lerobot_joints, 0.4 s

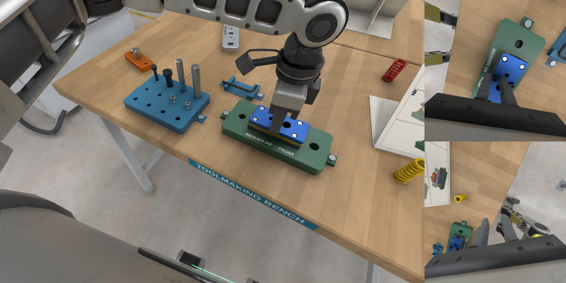R joints 139 80 -110 132 -65 105 119, 280 -301 216, 1 0 -100, -91 -42 0, 27. L joints 97 13 -102 91 97 -80 -13, 425 -3 72, -1 0 -100, 100 1 -1, 21. Torso joints 401. Base. Head 20 54. Camera 108 25 404, 55 20 -81, 34 -94 0
{"right_j1.pos": 138.6, "right_j2.pos": 80.2, "right_j3.pos": -110.2, "right_j4.pos": 132.1, "right_j5.pos": -65.4, "right_j6.pos": 105.0, "right_j7.pos": 118.8, "right_grip.pos": 25, "left_j1.pos": 97.3, "left_j2.pos": 12.8, "left_j3.pos": -101.6, "left_j4.pos": 91.0, "left_j5.pos": 97.5, "left_j6.pos": -79.9, "left_j7.pos": -12.9, "left_grip.pos": 19, "t1.pos": 401.2, "forward.pos": 0.0, "left.pos": 0.0, "turn_left.pos": 0.0, "pan.pos": 20.1, "tilt.pos": 54.4}

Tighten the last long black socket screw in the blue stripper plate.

{"right_j1.pos": 138.4, "right_j2.pos": 80.3, "right_j3.pos": -110.4, "right_j4.pos": 132.4, "right_j5.pos": -65.8, "right_j6.pos": 104.7, "right_j7.pos": 118.8, "right_grip.pos": 25, "left_j1.pos": 96.7, "left_j2.pos": 12.7, "left_j3.pos": -101.3, "left_j4.pos": 90.9, "left_j5.pos": 96.9, "left_j6.pos": -80.2, "left_j7.pos": -33.5, "left_grip.pos": 0, "t1.pos": 403.7, "forward.pos": 0.0, "left.pos": 0.0, "turn_left.pos": 0.0, "pan.pos": 20.1, "tilt.pos": 54.4}
